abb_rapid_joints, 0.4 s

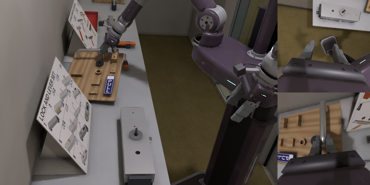R joints 64 45 42 61 79 19 68, 364 -650 143, 48 -26 -84, -44 -90 2, 19. L joints 29 -9 26 119 30 45 99, 347 252 380, 22 -28 -93, -52 -84 13, 60. Torso joints 886. Base. Camera 971 681 879, -46 -69 -56, -86 50 8
T_ROB_R: MoveAbsJ [64.0,45.2,42.4,60.5,78.8,19.0,68.4], vmax, fine, tool0;
T_ROB_R: g_MoveTo 19.4;
T_ROB_L: MoveAbsJ [28.6,-8.6,25.6,118.6,29.9,45.2,99.2], vmax, fine, tool0;
T_ROB_L: g_MoveTo 59.7;
Set_torso [885.7];
Set_base [0.0,0.0,0.0];

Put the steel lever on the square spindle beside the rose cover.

T_ROB_R: MoveAbsJ [56.2,22.5,56.7,76.6,87.1,13.1,65.9], vmax, fine, tool0;
T_ROB_R: g_MoveTo 0.0;
T_ROB_L: MoveAbsJ [28.6,-8.6,25.6,118.6,30.0,45.1,99.2], vmax, fine, tool0;
